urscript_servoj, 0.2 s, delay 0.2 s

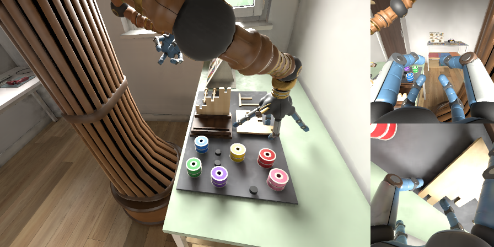R joints 22 59 -107 62 68 -62 -36, 705 -92 29, 0 0 -100, 5 100 0, 65, tips 0 -43 178, 146 0 157, 0 42 179, -140 0 163. L joints -52 -53 33 120 123 -71 28, 243 109 307, -5 -100 0, -71 3 71, 55, tips 0 38 179, 37 0 179, 0 -37 179, -37 0 179. Torso joints 540. Base. Camera 470 -690 602, -17 73 -66, 99 13 -11
servoj([0.3833, 1.0299, -1.8664, 1.0848, 1.1789, -1.0891, -0.6352]) # right
rq_move(170) # right
set_thumb([0.000, -0.043, 0.178]) # right
set_index([0.146, 0.000, 0.157]) # right
set_middle([0.000, 0.042, 0.179]) # right
set_ring([-0.140, 0.000, 0.163]) # right
servoj([-0.9027, -0.9258, 0.5735, 2.0920, 2.1391, -1.2413, 0.4800]) # left
rq_move(183) # left
set_thumb([0.000, 0.038, 0.179]) # left
set_index([0.037, 0.000, 0.179]) # left
set_middle([0.000, -0.037, 0.179]) # left
set_ring([-0.037, 0.000, 0.179]) # left
set_torso([0.540])
set_base([0.000, 0.000, 0.0000])

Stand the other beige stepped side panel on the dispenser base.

rq_move(212) # right
set_thumb([0.000, -0.035, 0.178]) # right
set_index([0.145, 0.000, 0.158]) # right
set_middle([0.000, 0.032, 0.178]) # right
set_ring([-0.146, 0.000, 0.158]) # right
rq_move(182) # left
set_index([0.038, 0.000, 0.179]) # left
set_middle([0.000, -0.038, 0.179]) # left
set_ring([-0.038, 0.000, 0.179]) # left
set_base([0.000, 0.000, -0.0002])
